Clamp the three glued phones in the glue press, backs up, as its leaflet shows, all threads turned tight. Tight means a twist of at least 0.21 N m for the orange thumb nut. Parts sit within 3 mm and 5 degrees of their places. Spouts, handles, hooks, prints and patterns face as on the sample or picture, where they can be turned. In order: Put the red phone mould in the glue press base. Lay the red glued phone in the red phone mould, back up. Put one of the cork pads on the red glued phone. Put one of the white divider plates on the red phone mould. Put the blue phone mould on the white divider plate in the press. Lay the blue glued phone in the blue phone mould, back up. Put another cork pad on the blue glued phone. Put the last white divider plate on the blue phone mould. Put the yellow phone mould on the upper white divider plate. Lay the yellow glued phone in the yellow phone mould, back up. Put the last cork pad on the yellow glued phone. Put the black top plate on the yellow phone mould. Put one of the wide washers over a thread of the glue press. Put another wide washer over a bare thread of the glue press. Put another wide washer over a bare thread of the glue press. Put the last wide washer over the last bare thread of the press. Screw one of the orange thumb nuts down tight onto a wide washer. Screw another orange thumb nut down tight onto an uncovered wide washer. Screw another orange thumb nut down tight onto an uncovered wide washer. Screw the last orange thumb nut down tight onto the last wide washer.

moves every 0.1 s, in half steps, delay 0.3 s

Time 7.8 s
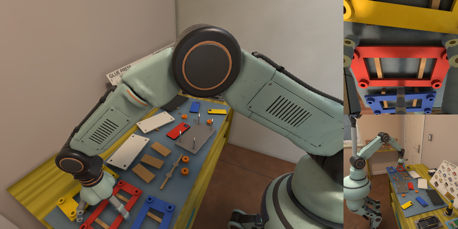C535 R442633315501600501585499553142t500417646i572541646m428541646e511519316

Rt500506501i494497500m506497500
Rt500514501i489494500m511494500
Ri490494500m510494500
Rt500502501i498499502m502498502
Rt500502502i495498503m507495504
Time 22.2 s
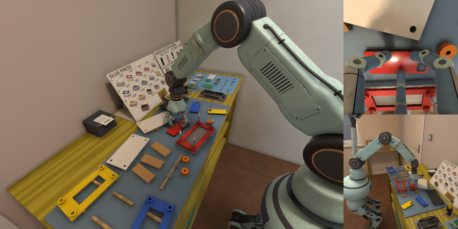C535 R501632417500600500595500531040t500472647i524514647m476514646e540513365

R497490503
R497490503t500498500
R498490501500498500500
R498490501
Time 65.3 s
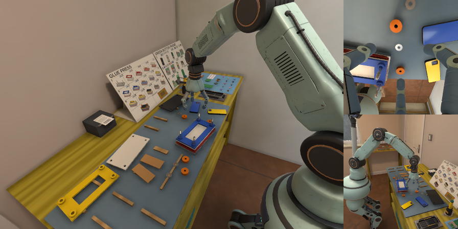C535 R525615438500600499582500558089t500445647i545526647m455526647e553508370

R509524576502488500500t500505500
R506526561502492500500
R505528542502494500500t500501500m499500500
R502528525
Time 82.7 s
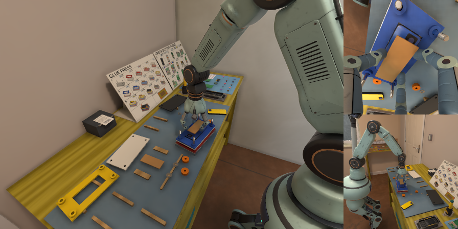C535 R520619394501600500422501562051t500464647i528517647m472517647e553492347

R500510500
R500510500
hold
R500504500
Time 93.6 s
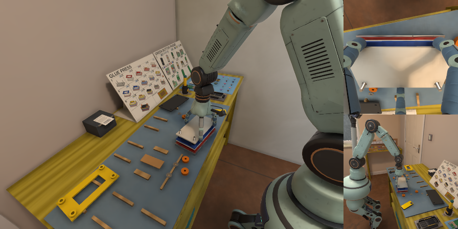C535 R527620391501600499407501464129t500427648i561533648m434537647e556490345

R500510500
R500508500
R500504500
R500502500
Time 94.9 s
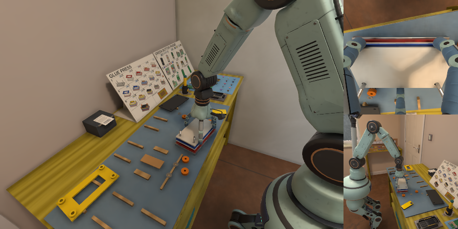C535 R527624391501600500407501464132t500426648i562533648m433538647e554492348

hold
Rt500499499
Ri501501499
hold
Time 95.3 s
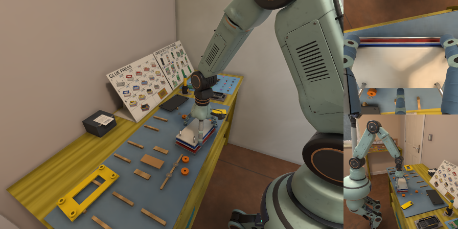C535 R527624391501600500407501464142t500417647i571540647m427542646e554492348

Ri501501500
hold
R500496500m501500500
R500474500i499500500
R497450497
R484428488
R466422478
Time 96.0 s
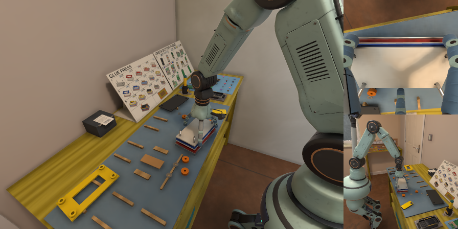C535 R527623391501600499407501464142t500417646i572542646m428542646e555491346

R441442464
R417466450498498500500
R408488444
R409502442500498500500
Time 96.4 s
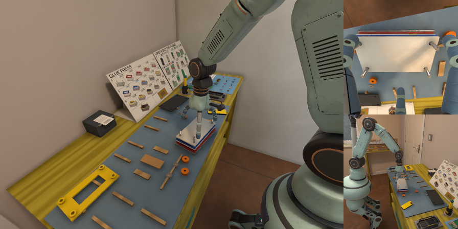C535 R522608388501600500407501464142t500417646i571541646m429541646e559485337

R409510442500498502500
R406512443500498502500
R406514443500496502500
R409514442
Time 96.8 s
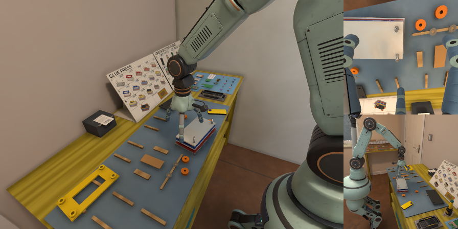C535 R502606376502600500407502463142t500417646i571541646m429542646e552488335

R409514442498498501500
R406512443
R408512444500496502500
R409512442
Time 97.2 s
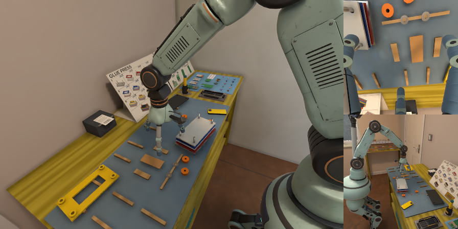C535 R484608365501600500408502461142t500417646i571541646m429542646e544492334

R411512442500498502500
R408514444500498502500
R408514444500496502500
R408512444
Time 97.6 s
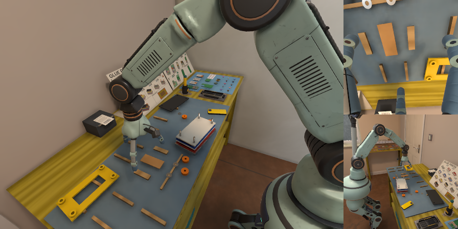C535 R464611353501600500409501459142t500417646i571541646m429542646e531499331

R410512444
R416514447499498504500
R427516452
R439516461
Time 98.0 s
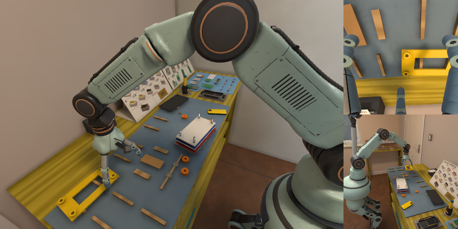C535 R441614339501600500409501458142t500417646i571541646m429542646e515514326

R453516473
R469516483
R484510490
hold
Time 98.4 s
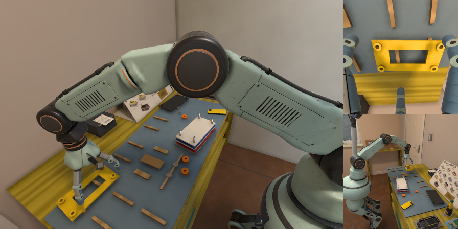C535 R426617330500600500410500457142t500417646i571541646m429542646e507527321

hold
hold
hold
R500514500
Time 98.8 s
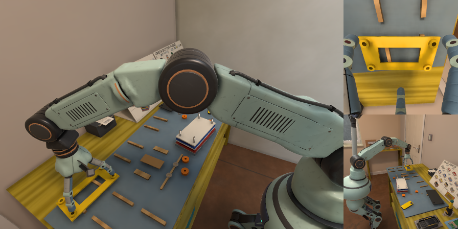C535 R423619328500600500410500457142t500417646i571541646m429542646e505530321

R500528500
R500538502500500498500
R500542502
R500542500
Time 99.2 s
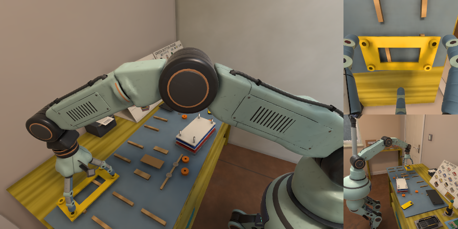C535 R423620328500600500410500457142t500417646i571541646m429542646e505530321

R500538500
R500532500
R500524500
R500512500
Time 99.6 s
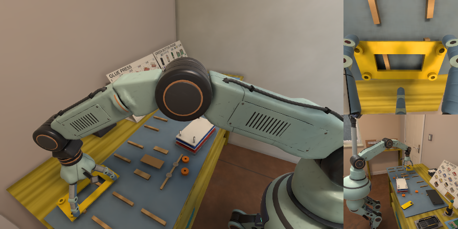C535 R423629328501600500410501457142t500417646i571541646m429542646e503535321

hold
hold
Rt500506501i494496501m507496501
Rt500513501i489493501m511493501
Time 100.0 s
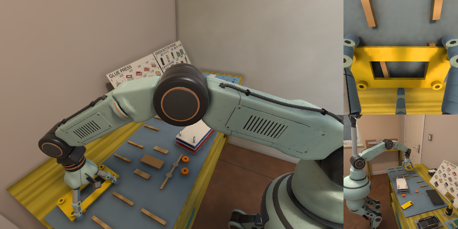C535 R423634328500600500410501457142t500417646i571541646m429542646e502537321

Rt500510501i495497501m504497501
Rt500503501i496498502m505497502
Rt500502502i493497503m509494504
Rm510494504
Rt500505501i492497501m510494502
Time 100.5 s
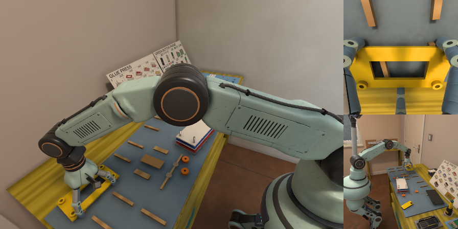C535 R423634328500600500410501457133t500426647i565536647m434538646e502537321

Ri493498501m510495502
R500502500
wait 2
R500480500i493499501m510494502
R505460503
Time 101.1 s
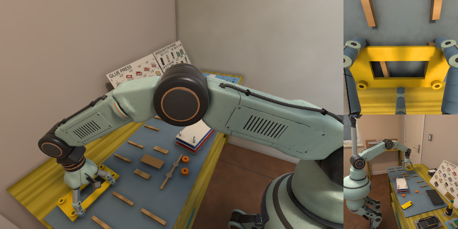C535 R423634328500600500410501457131t500427648i564535648m435538647e502537321

R527450517
R554450533
R573458546
R584468553500502500500
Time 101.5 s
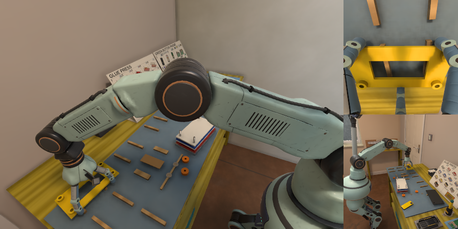C535 R424628329500600500410501457131t500427648i563535648m435537647e503535321

R590474556i492500502m509495503
R592478556500502498500
R592480556500502498500
R592478556500502498500i494497502
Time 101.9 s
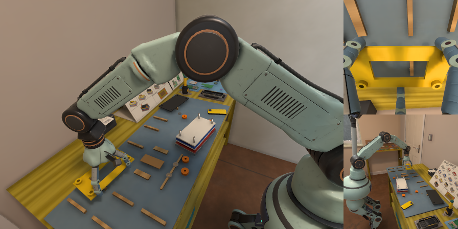C535 R440620339500600500410500457131t500427648i563535648m435537647e514517326

R590478556500502498500
R591480558500502498500
R591480558500502500500i493498501
R590480556500502500500t500504501
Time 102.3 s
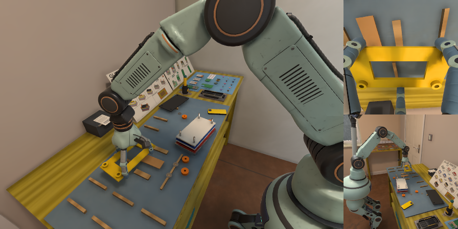C535 R461616351500600500409500459131t500427648i563535648m434537647e526504331

R592480556500504498500i493499501
R590480556
R590480556500502498500m510494502
R591480558
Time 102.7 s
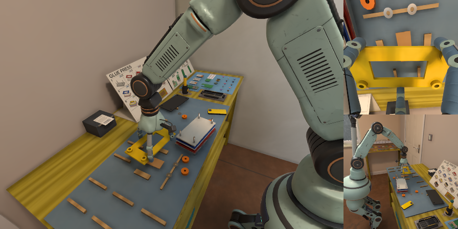C535 R481612363499600500408499460130t500427648i562534648m435537647e540494334

R591480558500502498500i493500501
R590480556
R588486555502502499500
R584496553
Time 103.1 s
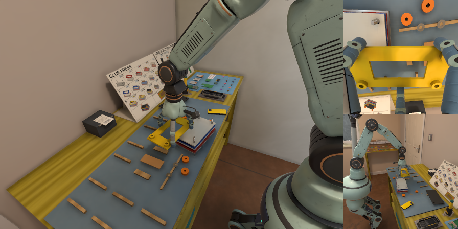C535 R503607376499600499408499462130t500427648i562534648m434537647e554487335

R575508546
R559520538
R536530523
R516532512
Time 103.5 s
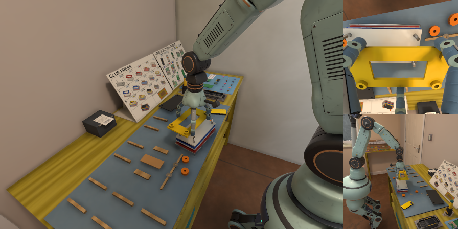C535 R522606387499600500407499463130t500427648i562534648m434537647e561485336

R507520504
R502506500
hold
hold
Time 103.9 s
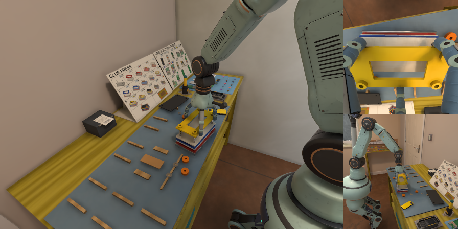C535 R527611390500600500407500463130t500427648i562534648m434537647e560486340

R498500500500502500500
R498502500499502498500
R498506500
R498508500
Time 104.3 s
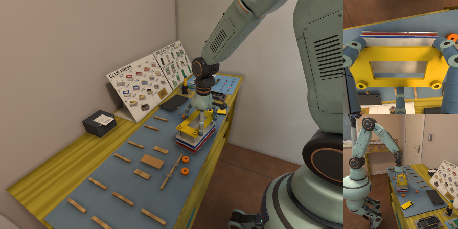C535 R527612390500600500407500463130t500427648i562534648m434537647e560486340

R498508500
R500508500
R500508500
R500510500
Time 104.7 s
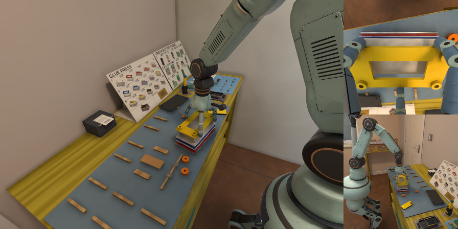C535 R526613390501600500407501463130t500427648i562534648m434537647e559487341

R500510500
R500510500
R500510500
R500510500
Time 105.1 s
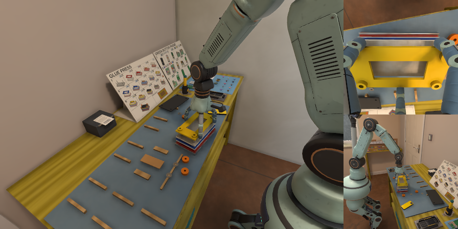C535 R526615390501600499407501463130t500427648i562534648m434537647e558488342

R500510500i493501501
R500510500
R500510500
R500510500i494497501
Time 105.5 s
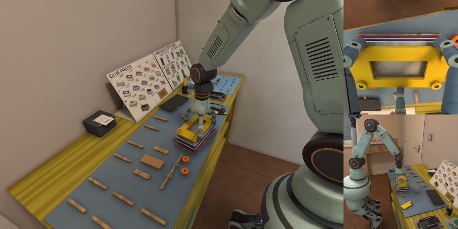C535 R526617390501600499407501463130t500427648i562534648m434537647e557489343

R500500500
hold
hold
hold
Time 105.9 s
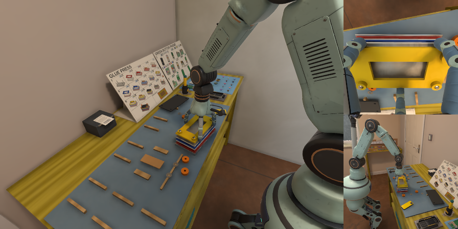C535 R526619390501600500407501463130t500427648i561534648m434537647e556489344

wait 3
R500498500
hold
R500496500
hold
R500500500
R500506500i494500502
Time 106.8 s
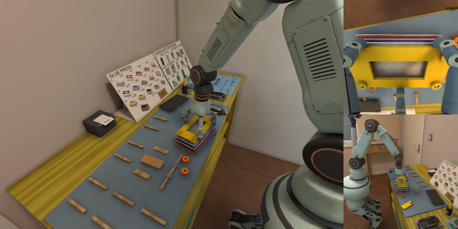C535 R526619390501600500407501463130t500427648i562533648m434537647e556489344

R500510500
R500510500i494500501
R500510500
R500512500
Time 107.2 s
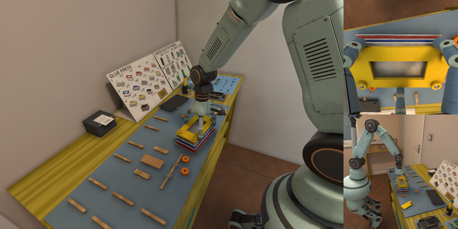C535 R526619390501600500407501463130t500427648i562533648m434537647e556489344

R500514500
R500512500
R500508502
hold
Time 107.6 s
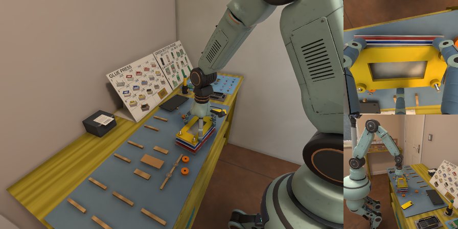C535 R526621390501600500407501463129t500428648i561533649m434537647e555490345

hold
Ri495501501
Rt500501500i497501500m505497501
Rt500499500i501500500m499500500
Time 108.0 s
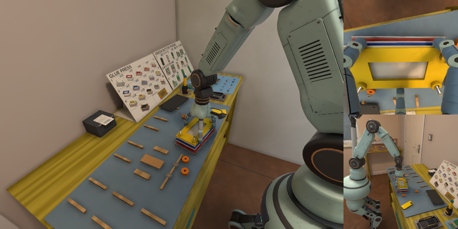C535 R526622390500600499407500464129t500428648i561533648m434537647e555491346

Rt500497500i502501500m498501500
Rt500495500i504502500m496502500
Rt500490499i508506499m494504499
R500500500t500490498i507507499m496503500
Ri505506499
R500500498500502500500t500499499i502503499
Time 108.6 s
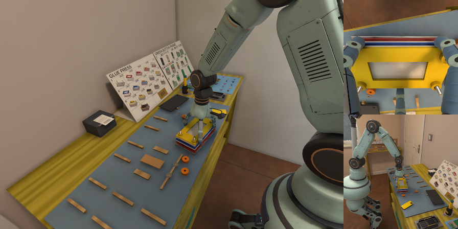C535 R526623390501600499407500464137t500424648i565534648m430539646e554491347

R500500500i501501499m501500500
R500500500500500500500
hold
hold
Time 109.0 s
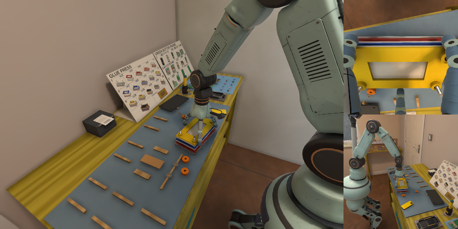C535 R526623390501600500407501464142t500417646i571541647m428541646e554491347

R500496500t500501500i499500500m501500500
R501474502t500513500i490494500m510495500
R504454507500502500500i489494500
R519448531500510500500t500511500i490494500m511494500
R538458558500520500500t500507500i490494500m511494500
R549478579500534500500t500506500i490494500m511493500
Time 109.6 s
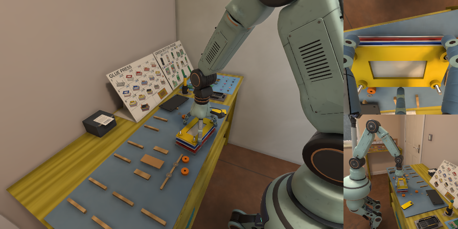C535 R527619391501600500407501464136t500424647i566538647m434538647e557489344

R553496590500548500500t500505500i490494500m511493500
R554508593500556500500t500506500i490494500m511493500
R555514589500560498500t500507500i490494500m511494500
R555516589502562499500t500508500i491495500m505497500
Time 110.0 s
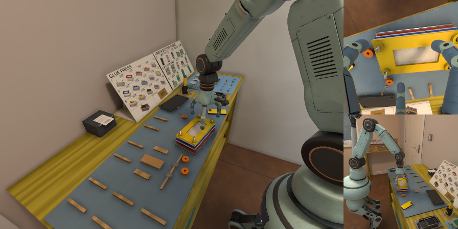C535 R533612401500600500402500479113t500434647i555531647m445532646e560489346

R557518589502562500500t500509500i496498500m505498500
R554520587502556500500t500509500i497499500
R551522582502548500500t500509500
R543526572502538500500t500499500i494497500m505497500
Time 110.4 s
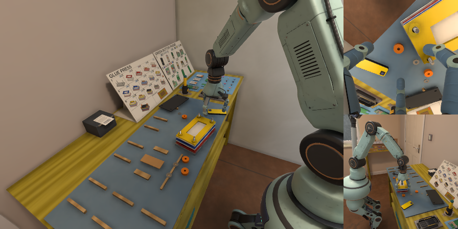C535 R547615424500600499404501529088t500443647i542524647m457525646e564497362

R534528557502528500500t500503500i499499500m501499500
R524530537502516499500t500503500i496497500m504497500
R513528522t500504500i502501500m498501500
R506518510
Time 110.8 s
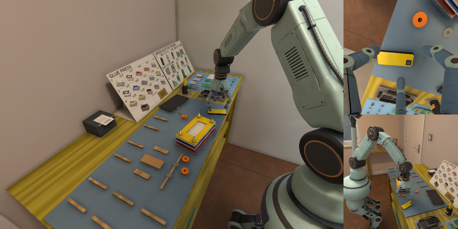C535 R557619439500600499418500557079t500451647i540523647m460524646e567503371

R501506502500500500500m498501500
hold
hold
R497514497
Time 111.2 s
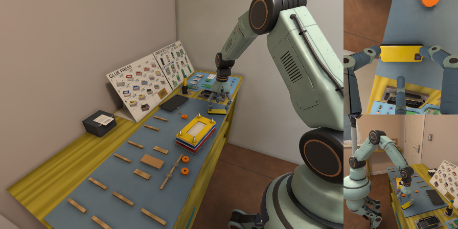C535 R560624445500600500422500563076t500453647i539523647m461523646e568508377

R495530497500498500500
R497540497
R499542498
R499536498
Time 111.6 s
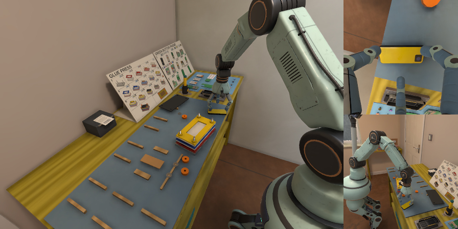C535 R560627444500600500422500563077t500453647i540523647m460523646e567509377

R500524500
R500514500
hold
hold
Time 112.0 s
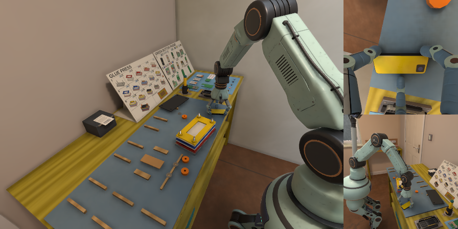C535 R559635444500600500422500562077t500453647i540523647m460523646e566513380

Rt500506500i495497500m505497500
Rt500512500i490494500m510494500
Rt500512500i490494500m510494500
Rt500503500i497498500m503498500
Rt500502499i497499499m504497499
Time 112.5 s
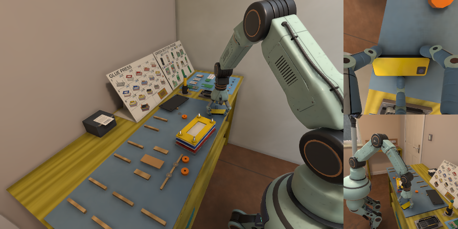C535 R559636444500600500422500562073t500456647i539522647m462522646e566514381

Ri498500499
Rt500506499i494498499m508495499
Ri494499499
hold
R500502500
Rt500503499
hold
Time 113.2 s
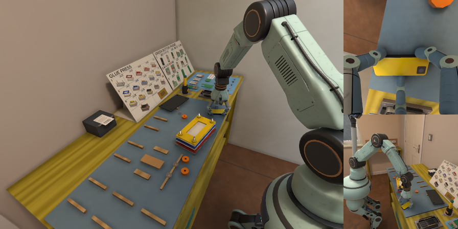C535 R559636444500600500422500562059t500464647i532518646m466520647e566514381

hold
R500484500
R499462498i495501499m507495498
R493438488500496500500
R485426476500490500500
R470426454500476500500t500504499i496498499m508496498
R457436437500464500500
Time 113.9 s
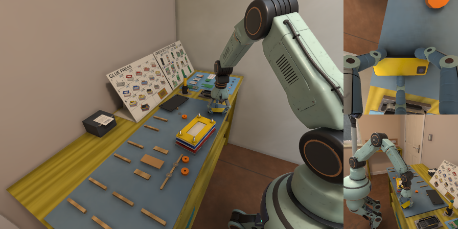C535 R559630443500600500422500562059t500464646i532518646m465520647e567509377

R450448425500452500500
R447458420498444500500
R445466417498442500500
R446470415498440500500
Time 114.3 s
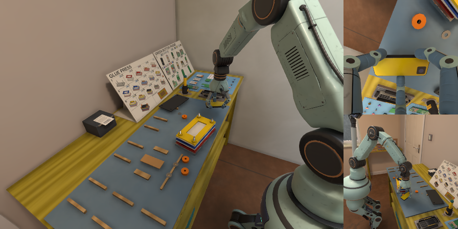C535 R553617435500600501413500549059t500464646i532518646m466520647e565500367

R446472415500442500500
R444474415500444500500
R444484415498450500500
R447498420498458500500i495500499m507494498
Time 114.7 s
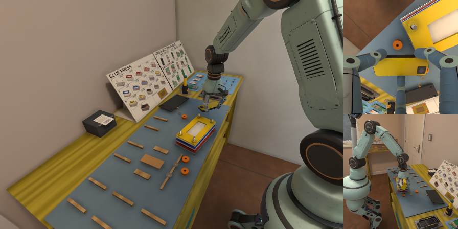C535 R542609417500600500400500507059t500464646i532517646m466520647e563491353

R457518437498472501500
R472534454498484501500
R485540476
R494536492
